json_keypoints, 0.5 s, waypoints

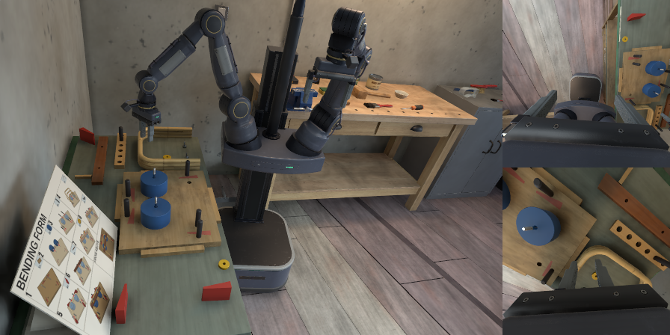R 167 -544 921, 0 0 -100, -64 -77 0, 33. L 446 21 1259, 0 0 -100, 0 -100 0, 110. Base. Camera 1370 -349 1601, -83 17 -54, 9 98 16
{"right": {"points": [166.9, -543.6, 1041.0, 184.3, -523.5, 921.0, 150.3, -564.0, 921.0]}, "left": {"points": [445.9, 20.9, 1378.6, 445.7, -44.0, 1258.5, 445.6, 86.0, 1258.6]}, "base": [0.0, 0.0, 0.000]}

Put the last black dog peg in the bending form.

{"right": {"points": [5.3, -656.9, 1031.2, 22.6, -636.6, 911.2, -11.4, -677.1, 911.2]}, "left": {"points": [445.9, 20.6, 1378.5, 445.6, -44.2, 1258.5, 445.6, 85.8, 1258.6]}, "base": [0.2, 0.0, 0.000]}
